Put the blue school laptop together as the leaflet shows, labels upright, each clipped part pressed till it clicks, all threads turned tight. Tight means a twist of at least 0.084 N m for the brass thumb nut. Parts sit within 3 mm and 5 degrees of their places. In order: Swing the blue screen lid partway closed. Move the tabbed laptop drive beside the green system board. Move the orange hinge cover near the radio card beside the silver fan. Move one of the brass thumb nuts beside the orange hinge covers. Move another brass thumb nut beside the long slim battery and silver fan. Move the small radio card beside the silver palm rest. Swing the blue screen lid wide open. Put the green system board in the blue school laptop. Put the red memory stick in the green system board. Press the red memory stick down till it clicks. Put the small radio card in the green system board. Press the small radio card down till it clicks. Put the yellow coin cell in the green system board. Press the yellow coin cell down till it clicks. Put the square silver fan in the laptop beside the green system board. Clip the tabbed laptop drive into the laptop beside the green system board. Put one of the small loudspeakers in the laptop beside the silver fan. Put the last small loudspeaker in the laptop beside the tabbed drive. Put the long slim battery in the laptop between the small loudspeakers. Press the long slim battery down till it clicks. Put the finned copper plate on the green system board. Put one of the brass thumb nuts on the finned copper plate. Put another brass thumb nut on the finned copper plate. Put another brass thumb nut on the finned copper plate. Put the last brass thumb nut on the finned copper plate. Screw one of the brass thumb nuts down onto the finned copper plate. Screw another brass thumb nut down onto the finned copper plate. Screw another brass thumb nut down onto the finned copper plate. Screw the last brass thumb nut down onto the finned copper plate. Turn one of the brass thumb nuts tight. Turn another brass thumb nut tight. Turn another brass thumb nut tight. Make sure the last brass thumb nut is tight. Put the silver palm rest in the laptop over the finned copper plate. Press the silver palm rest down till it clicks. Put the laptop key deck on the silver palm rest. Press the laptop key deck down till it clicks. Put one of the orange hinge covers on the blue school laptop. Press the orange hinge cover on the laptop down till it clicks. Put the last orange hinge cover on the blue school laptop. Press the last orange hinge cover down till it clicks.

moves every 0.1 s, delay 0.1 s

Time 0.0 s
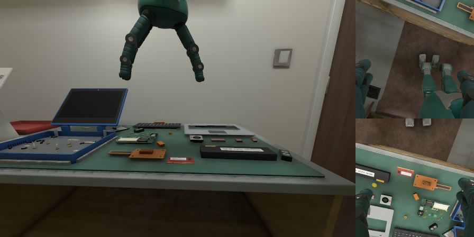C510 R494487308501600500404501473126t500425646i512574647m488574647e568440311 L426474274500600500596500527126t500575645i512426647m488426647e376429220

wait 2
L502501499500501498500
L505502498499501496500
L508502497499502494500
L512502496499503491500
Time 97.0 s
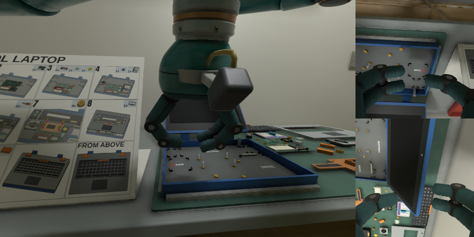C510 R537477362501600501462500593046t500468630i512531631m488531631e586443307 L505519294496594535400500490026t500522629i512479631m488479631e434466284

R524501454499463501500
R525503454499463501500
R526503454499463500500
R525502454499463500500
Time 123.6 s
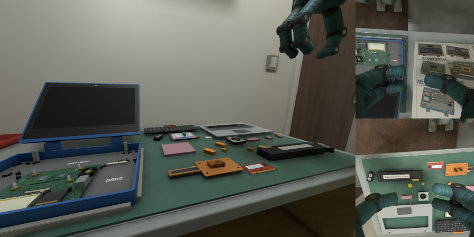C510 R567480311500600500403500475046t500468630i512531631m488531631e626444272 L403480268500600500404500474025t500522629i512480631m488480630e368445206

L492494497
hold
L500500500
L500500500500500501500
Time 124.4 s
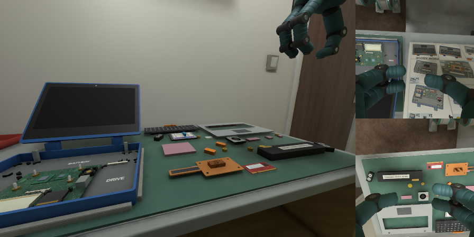C510 R567480311500600500403500475046t500468630i512531631m488531631e626444272 L401478267499600500404499474025t500522629i512480631m488480630e368445205

B497524500
B497529499
B496532499
B496532500
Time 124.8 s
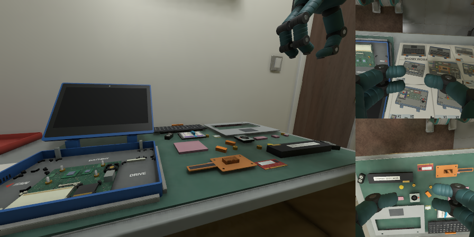C510 R567480311500600500403500475046t500468630i512531631m488531631e626444272 L400478267499600500404499474025t500522629i512480631m488480630e368445205

B497531500
B497528500
B498523499
B498517499
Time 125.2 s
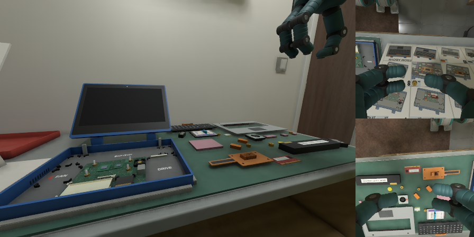C510 R567480311501600500403501475046t500468630i512531631m488531631e628444273 L400478267500600500404500474025t500522629i512480631m488480630e370445206

B499510500
hold
hold
hold
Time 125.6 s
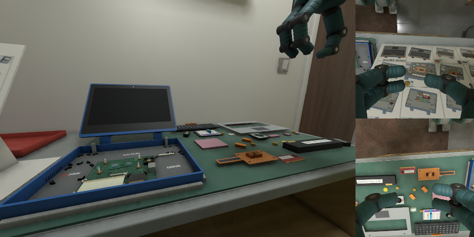C510 R567480311500600500403500475046t500468630i512531631m488531631e626444272 L400478267500600500404499474025t500522629i512480631m488480630e368445205

hold
hold
hold
hold
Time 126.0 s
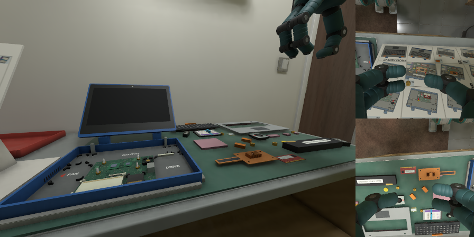C510 R567480311500600500403500475046t500468630i512531631m488531631e626444272 L400478267499600500404499474025t500522629i512480631m488480630e368445205

R501507501500494500500t500503500i500497500m500497500
R502516501500486500500t500503499i500498499m500498499
R503526502500477500500t500507498i500495499m500495499
R504534504500470500500t500502500i500498500m500499500
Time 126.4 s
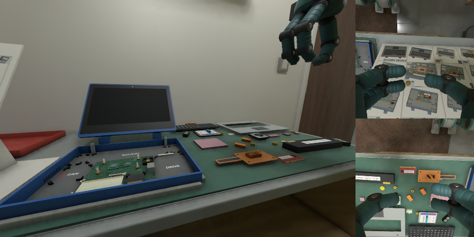C510 R567486311500600500410500456040t500472629i512529630m488528630e627444271 L400478267499600500404499474025t500522629i512480631m488480630e368445205

R505539504500466500500t500505499i500495499m500496499
R505542504501463500500t500499500i500499500m500499500
R505542504501462500500t500498501m500500501
R505542504500462500500t500497501i500501501m500501501
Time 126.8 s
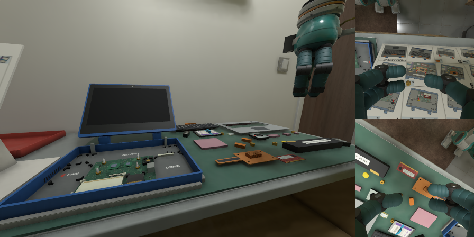C510 R569504313500600500446500416036t500473629i512526630m488526630e629446269 L400478267499600500404499474025t500522629i512480631m488480630e368445205

R505543504500462500500
R504543504501462500500
R504540503501464500500
R504535503500468500500
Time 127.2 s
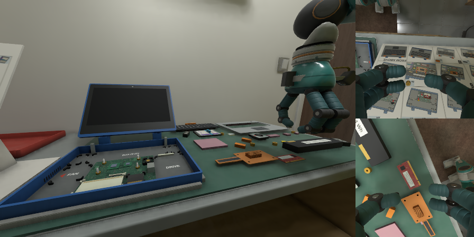C510 R571523315500600499500499400038t500472629i512527631m488527631e629449271 L400478267499600500404499474025t500522629i512480631m488480630e368445205

R503526503500476500500
R502518502500484500500
R501508501501492500500
R501502500
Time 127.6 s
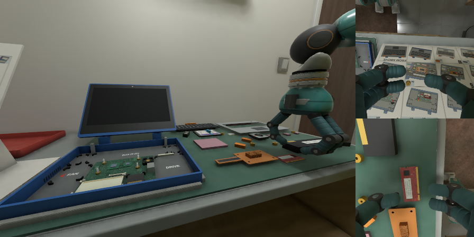C510 R572531316500600499526499404038t500472629i512527631m488527631e628451272 L400478267499600500404499474025t500522629i512480631m488480630e368445205

hold
hold
hold
R499502500
R499504501
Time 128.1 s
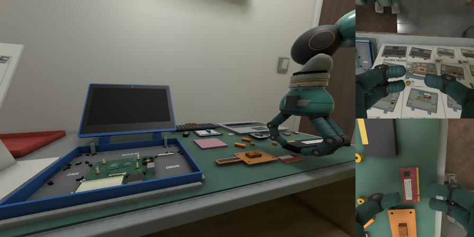C510 R572531316500600500526500404038t500472629i512527631m488527631e628451272 L400478267499600500404499474025t500522629i512480631m488480630e368445205

R499506501
R499506501
R499505501
R500504502
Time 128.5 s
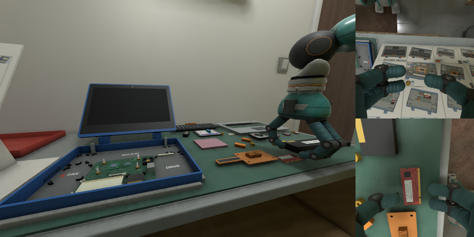C510 R571534316500600500526500403038t500472629i512527631m488527631e628452273 L400478267499600500404499474025t500522629i512480631m488480630e368445205

R500505502
R499505501500500499500
R499505501
R499505500
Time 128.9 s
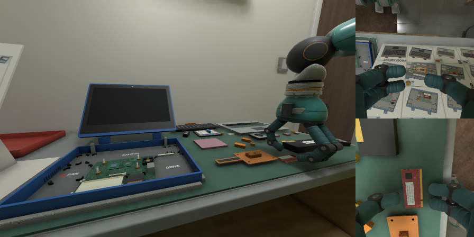C510 R571536317501600500526499403038t500472629i512527631m488527631e628453275 L400478267499600500404499474025t500522629i512480631m488480630e368445205

R500506500
R500506500
R500505500
R500505500
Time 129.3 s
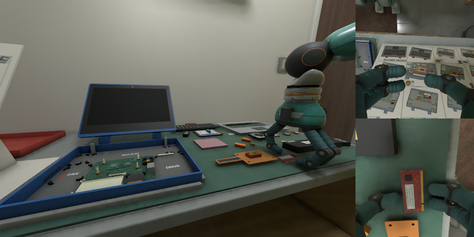C510 R571538317501600500526499403038t500472629i512527631m488527630e627454276 L400478267499600500404499474025t500522629i512480631m488480630e368445205

R500500500
Ri500501500
hold
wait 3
Rt500501500i500499500m500499500
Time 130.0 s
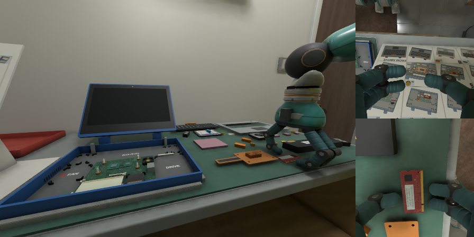C510 R571538317501600500526499403038t500472629i512527630m488527630e627454276 L400478267499600500404499474025t500522629i512480631m488480630e368445205

Rt500505500i500495500m500495500
Rt500505500
Rt500504500i500495500m500495500
Rt500502500i500495500m500495500
Rt500502500i500495500m500495500
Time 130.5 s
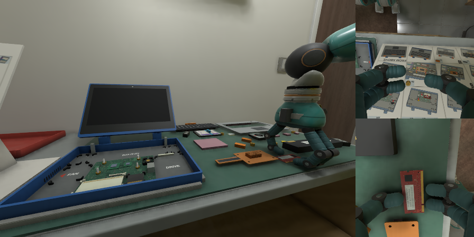C510 R571538317501600500526500403028t500477629i512521630m488521630e627454276 L400478267499600500404499474025t500522629i512480631m488480630e368445205

Rt500502500i500495500m500495500
Rt500503500i500495500m500495500
Rt500499500i500500501m500499500
R501502500t500502498i500499499m500499499
Rt500503498i500498499m500498499
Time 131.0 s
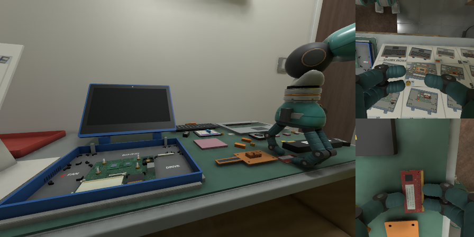C510 R571538317501600500526500403024t500477630i512518631m488518631e627454276 L400478267499600500404499474025t500522629i512480631m488480630e368445205

Ri500498499m500498499
hold
R500502501
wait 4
R500492500
R498484500499502500500
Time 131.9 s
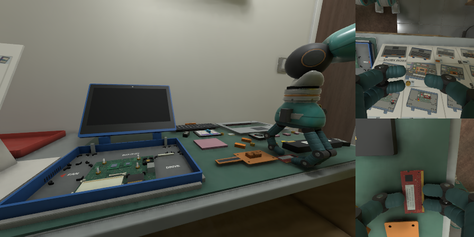C510 R571538317501600500526499403024t500477629i512518630m488518630e627453276 L400478267499600500404499474025t500522629i512480631m488480630e368445205

R489477498499509500500t500504499i500497499m500497499
R479476495499518500500
R467484493498527500500
R459494491497535499500
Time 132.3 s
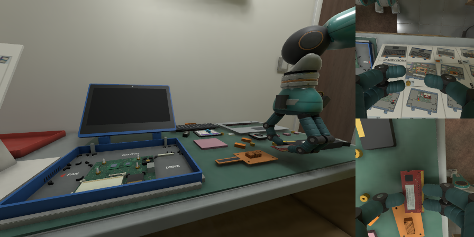C510 R567529316501600499512499401024t500478630i512518631m488518630e626453277 L400478267499600500404499474025t500522629i512480631m488480630e368445205

R455499489497539498500
R454499489498539498500e473512534
R455500489498539497500e470509534
R455500489498540497500e466509533
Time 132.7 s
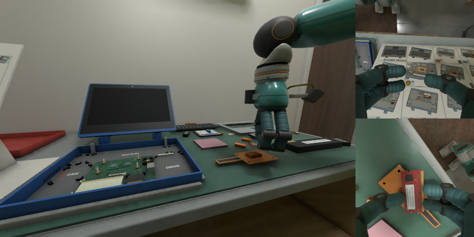C510 R546528310502600494452496412024t500478630i512518631m488518630e613459294 L400478267499600500404499474025t500522629i512480631m488480630e368445205

R455500489498540497500e463510531
R455500489498539497500e462508528
R455500490498539497500e459506525
R455500490498539496500e456506523
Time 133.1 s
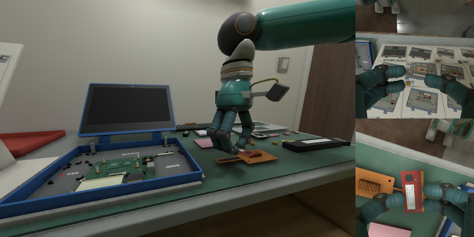C510 R526528305503599490411498455024t500478630i512518631m488518630e596462307 L400478267499600500404499474025t500522629i512480631m488480630e368445205

R455500489498539495500e456505520
R455500489498539495500e455503516
R456500490499540495500e455502513
R456500489499539494500e455501510
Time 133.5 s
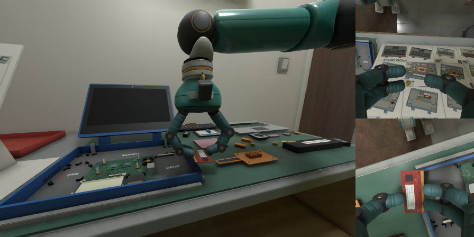C510 R506528300504599486401506512024t500478630i512518631m488518630e576464314 L400478267499600500404499474025t500522629i512480631m488480630e368445205

R456500489499539494500e454500507
R455499490499539494500e455498504
R456501489498539493500
R456499490499538493500
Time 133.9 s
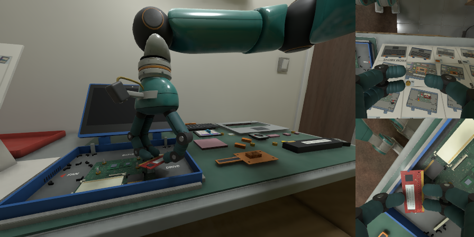C510 R487527295505598482425516565024t500478630i512518631m488518630e555463316 L400478267499600500404499474025t500522629i512480631m488480630e368445205

R458500490500536493500
R463502491500532493500
R475508494500522496500
R487512497500511498500
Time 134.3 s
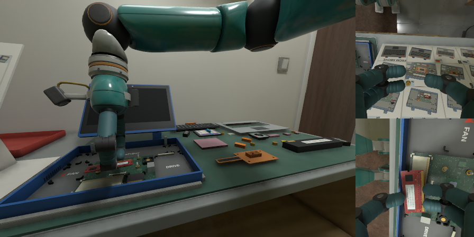C510 R470528291506597478468522592024t500478630i512518631m488518630e540464314 L400478267499600500404499474025t500522629i512480631m488480630e368445205

R496509499500505500500
hold
hold
R500500500
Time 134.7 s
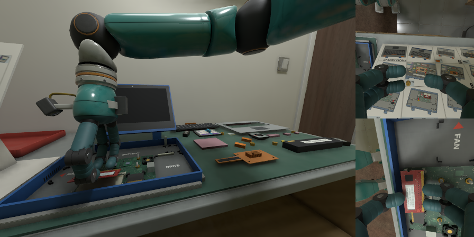C510 R468531290505597478475522594024t500478630i512518631m488518630e539465314 L400478267499600500404499474025t500522629i512480631m488480630e368445205

hold
R502501501500499500500
R503502502
R503503502499499500500
R501504501e501499500
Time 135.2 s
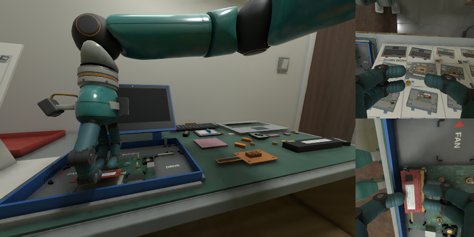C510 R469532291505597478474522594024t500478630i512518631m488518630e540466314 L400478267499600500404499474025t500522629i512480631m488480630e368445205

R500504500
R500503500
R500503500
R500501500
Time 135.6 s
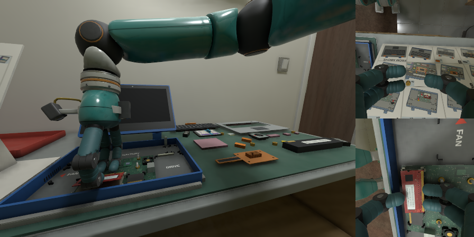C510 R469533291505597477474523594024t500478630i512518631m488518630e539466314 L400478267499600500404499474025t500522629i512480631m488480630e368445205

hold
hold
Rt500503498m500498500
Rt500501499i500499500m500499500
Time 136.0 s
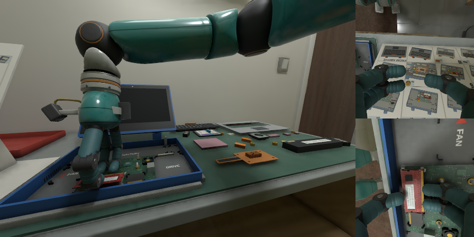C510 R469533291505597477474523594024t500477630i512518630m488518630e539466314 L400478267499600500404499474025t500522629i512480631m488480630e368445205

Rt500499500i500501500m500501500
Rt500498500i500503500m500503500
Rt500496500i500506500m500506500
Rt500498500
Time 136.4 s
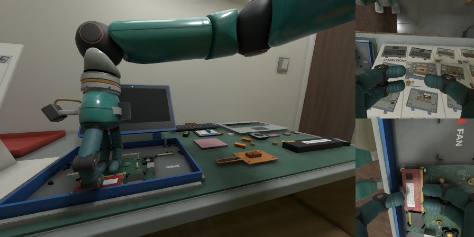C510 R469533291505597477474523594026t500476630i512519630m488519630e539466314 L400478267499600500404499474025t500522629i512480631m488480630e368445205

hold
hold
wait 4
R500499499
R500495496499500500500
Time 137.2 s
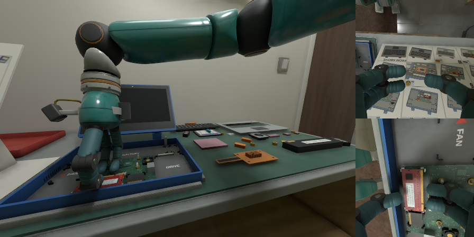C510 R469533291505597477474523594032t500475630i512524630m488524630e539466314 L400478267499600500404499474025t500522629i512480631m488480630e368445205

R501492491497500499500
R502494487496500497500
R502497485495500497500
R501499490
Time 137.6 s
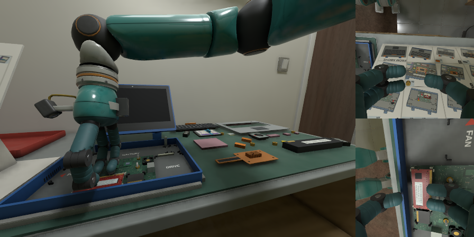C510 R470531287508596473474528592032t500475630i512524630m488524630e538466314 L400478267499600500404499474025t500522629i512480631m488480630e368445205

hold
hold
hold
R500502500499500499500
R500505500
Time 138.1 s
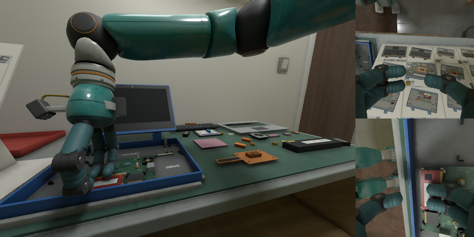C510 R470531285508595471474530592032t500475630i512524630m488524630e538466314 L400478267499600500404499474025t500522629i512480631m488480630e368445205

R500506500
R500505500
R500506500
R501508500i500501501m500501501
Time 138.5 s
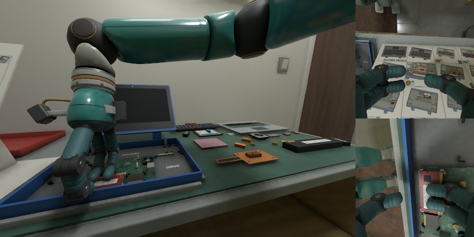C510 R470532285509595471475531592031t500475630i512523629m488523629e538468314 L400478267499600500404499474025t500522629i512480631m488480630e368445205

R501509500i500502502m500502502
R501510499i500504503m500503503
Rm500504503
Ri500505504m500505504
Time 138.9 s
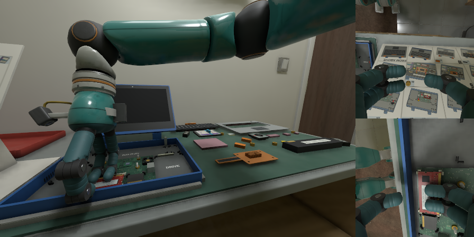C510 R470533285508596472475529592029t500475630i512521628m488521628e538468314 L400478267499600500404499474025t500522629i512480631m488480630e368445205

R501505498i500506504m500506504
R501501498
R501496499i500507504m500506504
R501492500m500506504
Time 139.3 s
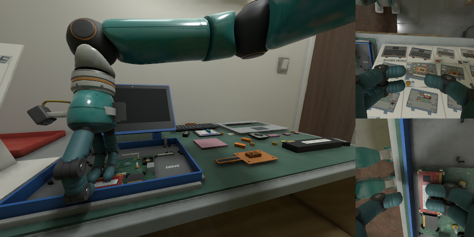C510 R470532285509596472475530592032t500475630i512523630m488523630e538467314 L400478267499600500404499474025t500522629i512480631m488480630e368445205

R500488500i500504502m500503502
R500487500499500500500i500498499m500498499
R500490500i500497498m500497498
R499494500i500496498m500497498
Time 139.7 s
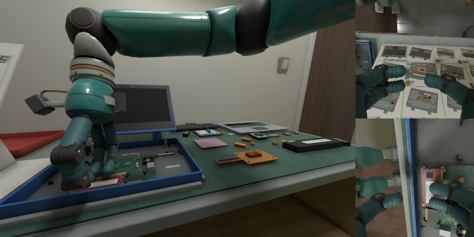C510 R470528285509595471475531592036t500475630i512528633m488527633e538466314 L400478267499600500404499474025t500522629i512480631m488480630e368445205

R499497500
R500499500m500499499
hold
hold
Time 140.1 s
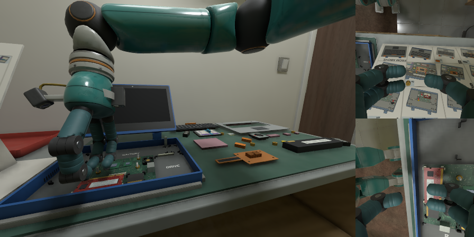C510 R470527285509595470475531592032t500475630i512524631m488524631e538465314 L400478267499600500404499474025t500522629i512480631m488480630e368445205

R506495505t500499500i500502500m500501500
R512487512501500500500
R519479519502500501500e522483503
R525473523503500501500
